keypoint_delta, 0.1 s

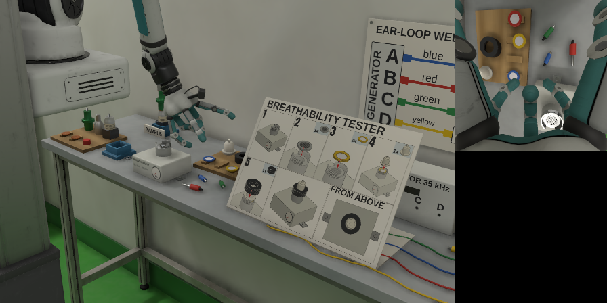R -86 511 1419, 43 90 -10, -90 43 0, 98, tips 0 -119 127, 110 -36 130, 18 25 147, 12 -18 94, -29 -10 147. Camera 624, 0 36 93, 100 0 0

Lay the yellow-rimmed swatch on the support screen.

R507506495508495532505502495t500500500i501500499m500501501r500500500l500500500
